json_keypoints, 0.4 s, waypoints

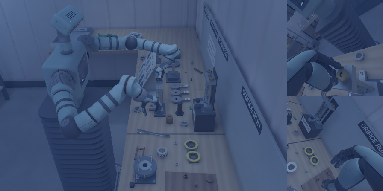R 470 -354 388, -1 1 -100, 94 34 0, 38, tips 13 14 104, 20 65 105, 5 65 106. L 509 207 227, 0 -1 -100, 78 63 -1, 0, tips 3 -37 100, 25 -53 108, 5 -43 104. Base. Camera 519 -1330 1148, -7 82 -56, 100 5 -4
{"right": {"points": [471.1, -354.6, 508.2, 443.1, -363.7, 388.3, 497.8, -343.8, 388.2], "thumb": [12.5, 14.2, 104.5], "index": [20.1, 64.9, 105.4], "middle": [5.4, 65.0, 105.6]}, "left": {"points": [508.6, 208.7, 347.5, 516.6, 213.8, 227.4, 501.0, 201.2, 227.5], "thumb": [2.9, -37.3, 100.2], "index": [25.2, -52.7, 107.6], "middle": [5.1, -42.5, 104.2]}, "base": [0.0, 0.0, 0.000]}

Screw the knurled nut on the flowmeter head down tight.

{"right": {"points": [462.8, -357.5, 511.1, 433.3, -365.6, 391.2, 491.8, -349.2, 391.0], "thumb": [12.6, 12.6, 104.5], "index": [20.1, 65.9, 105.4], "middle": [5.4, 66.0, 105.6]}, "left": {"points": [506.6, 217.0, 345.7, 528.4, 235.3, 225.7, 484.0, 199.1, 225.8], "thumb": [13.2, -15.9, 104.9], "index": [18.8, -64.4, 104.3], "middle": [5.1, -67.7, 105.1]}, "base": [0.1, 0.2, 0.001]}
